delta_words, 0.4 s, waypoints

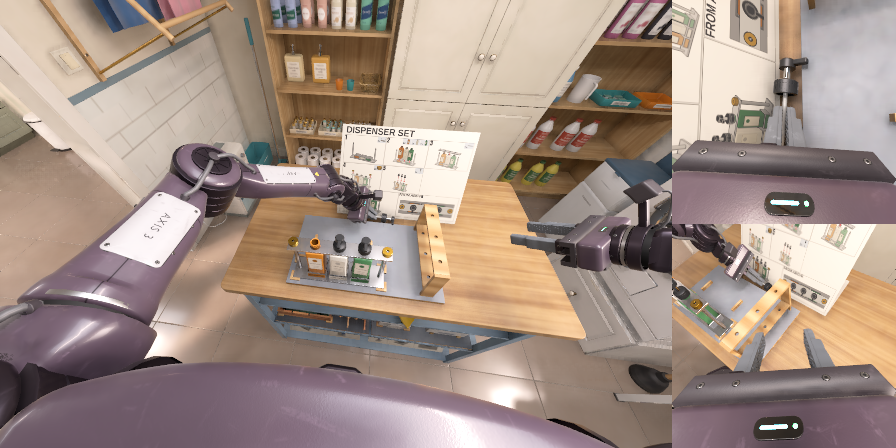R 392 377 269, -41 65 64, 85 1 53, 50. L 130 608 512, 57 79 22, -21 39 -90, 5. Base. Camera 1512, 0 79 61, 100 0 0

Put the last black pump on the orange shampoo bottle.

R right 0 L left 15 up 45 near 17 tipaway 1 cw 1 tipright 2 close 5 B500500500
